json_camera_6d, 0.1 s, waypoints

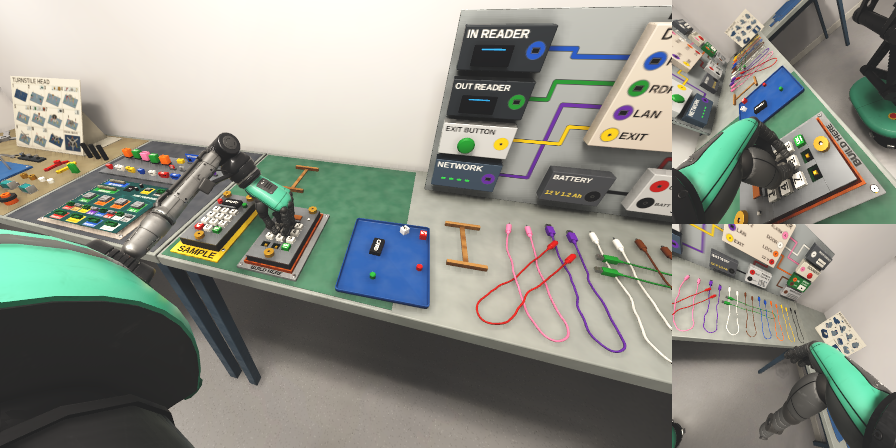R 482 149 22, 2 77 64, 79 -40 46, 96, tips 15 -12 123, 21 106 124, 4 106 125, -13 107 122, -28 104 102. L -140 17 682, 3 77 64, -96 -15 22, 0, tips 15 -36 124, 16 -59 125, 6 -43 75, -10 -40 66, -21 -39 59. Base. Camera 505, -3 -77 -64
{"right": {"position": [0.482, 0.149, 0.022], "rotation": [-0.611, -0.496, 0.617, 0.791, -0.401, 0.462], "gripper": 0.096, "thumb": [0.015, -0.012, 0.123], "index": [0.021, 0.106, 0.124], "middle": [0.004, 0.106, 0.125], "ring": [-0.013, 0.107, 0.122], "little": [-0.028, 0.104, 0.102]}, "left": {"position": [-0.140, 0.017, 0.682], "rotation": [-0.271, 0.622, -0.735, -0.962, -0.154, 0.224], "gripper": 0.000, "thumb": [0.015, -0.036, 0.124], "index": [0.016, -0.059, 0.125], "middle": [0.006, -0.043, 0.075], "ring": [-0.010, -0.040, 0.066], "little": [-0.021, -0.039, 0.059]}, "base": [0.000, 0.000, 0.000]}

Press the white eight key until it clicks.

{"right": {"position": [0.482, 0.149, 0.022], "rotation": [-0.614, -0.490, 0.619, 0.789, -0.400, 0.466], "gripper": 0.096, "thumb": [0.015, -0.012, 0.123], "index": [0.021, 0.106, 0.124], "middle": [0.004, 0.106, 0.125], "ring": [-0.013, 0.107, 0.122], "little": [-0.028, 0.104, 0.102]}, "left": {"position": [-0.140, 0.020, 0.685], "rotation": [-0.271, 0.622, -0.734, -0.962, -0.150, 0.228], "gripper": 0.000, "thumb": [0.015, -0.040, 0.124], "index": [0.016, -0.055, 0.125], "middle": [0.006, -0.043, 0.075], "ring": [-0.010, -0.040, 0.066], "little": [-0.021, -0.039, 0.059]}, "base": [0.000, 0.000, 0.000]}
